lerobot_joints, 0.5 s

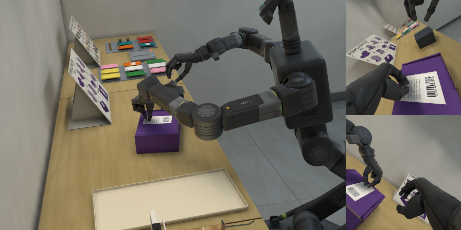R joints 104 70 -85 134 36 -52 67, 521 -192 1001, 55 17 -82, 78 24 57, 25, tips 15 27 125, 24 67 125, 7 67 126, -10 40 66, -21 39 59. L joints 90 20 -71 71 92 -58 -17, 620 -25 894, 2 -18 -98, -45 88 -17, 4, tips 15 -37 124, 24 -55 126, 6 -57 125, -10 -40 66, -21 -39 60. Torso joints 183. Base. Camera 318 1759 1643, 10 -92 -38, -99 -8 -8
{"right_j1.pos": 104.5, "right_j2.pos": 70.1, "right_j3.pos": -85.0, "right_j4.pos": 133.7, "right_j5.pos": 36.2, "right_j6.pos": -52.3, "right_j7.pos": 67.3, "right_grip.pos": 26, "right_thumb_x.pos": 15.1, "right_thumb_y.pos": 27.0, "right_thumb_z.pos": 124.9, "right_index_x.pos": 24.1, "right_index_y.pos": 66.8, "right_index_z.pos": 125.5, "right_middle_x.pos": 6.8, "right_middle_y.pos": 66.7, "right_middle_z.pos": 125.6, "right_ring_x.pos": -10.2, "right_ring_y.pos": 40.2, "right_ring_z.pos": 65.8, "right_little_x.pos": -21.2, "right_little_y.pos": 39.5, "right_little_z.pos": 59.1, "left_j1.pos": 90.0, "left_j2.pos": 19.8, "left_j3.pos": -70.7, "left_j4.pos": 70.7, "left_j5.pos": 92.2, "left_j6.pos": -57.8, "left_j7.pos": -17.2, "left_grip.pos": 4, "left_thumb_x.pos": 15.2, "left_thumb_y.pos": -36.7, "left_thumb_z.pos": 124.1, "left_index_x.pos": 23.8, "left_index_y.pos": -54.6, "left_index_z.pos": 126.2, "left_middle_x.pos": 5.9, "left_middle_y.pos": -57.4, "left_middle_z.pos": 124.9, "left_ring_x.pos": -9.8, "left_ring_y.pos": -40.5, "left_ring_z.pos": 66.2, "left_little_x.pos": -21.0, "left_little_y.pos": -38.7, "left_little_z.pos": 60.1, "t1.pos": 183.2, "forward.pos": 0.0, "left.pos": 0.0, "turn_left.pos": 0.0}

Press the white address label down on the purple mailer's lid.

{"right_j1.pos": 104.5, "right_j2.pos": 70.2, "right_j3.pos": -85.0, "right_j4.pos": 133.9, "right_j5.pos": 36.1, "right_j6.pos": -52.4, "right_j7.pos": 67.4, "right_grip.pos": 55, "right_thumb_x.pos": 15.0, "right_thumb_y.pos": 12.8, "right_thumb_z.pos": 124.9, "right_index_x.pos": 24.1, "right_index_y.pos": 80.6, "right_index_z.pos": 125.5, "right_middle_x.pos": 6.8, "right_middle_y.pos": 80.6, "right_middle_z.pos": 125.6, "right_ring_x.pos": -10.3, "right_ring_y.pos": 40.2, "right_ring_z.pos": 65.7, "right_little_x.pos": -20.9, "right_little_y.pos": 39.5, "right_little_z.pos": 59.1, "left_j1.pos": 93.7, "left_j2.pos": 22.2, "left_j3.pos": -69.9, "left_j4.pos": 73.8, "left_j5.pos": 94.3, "left_j6.pos": -60.6, "left_j7.pos": -14.9, "left_grip.pos": 54, "left_thumb_x.pos": 15.3, "left_thumb_y.pos": -13.0, "left_thumb_z.pos": 124.3, "left_index_x.pos": 23.9, "left_index_y.pos": -80.1, "left_index_z.pos": 125.3, "left_middle_x.pos": 5.9, "left_middle_y.pos": -80.3, "left_middle_z.pos": 124.9, "left_ring_x.pos": -9.9, "left_ring_y.pos": -40.5, "left_ring_z.pos": 66.3, "left_little_x.pos": -20.6, "left_little_y.pos": -38.7, "left_little_z.pos": 60.1, "t1.pos": 183.9, "forward.pos": 0.0, "left.pos": 0.0, "turn_left.pos": 0.0}
